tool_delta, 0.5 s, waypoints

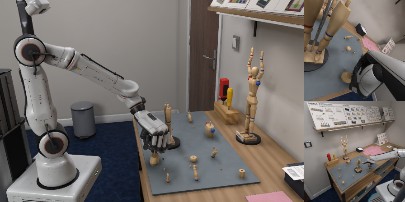R -5 644 1066, -8 98 -16, 89 0 -46, 0, tips 25 54 154, 27 76 156, 9 61 101, -14 57 90, -30 56 81. Camera 697, -1 35 94, 100 3 0

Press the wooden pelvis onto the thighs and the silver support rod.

R498500487500500500501t500503499i500497499m500500491r500501492l500501494
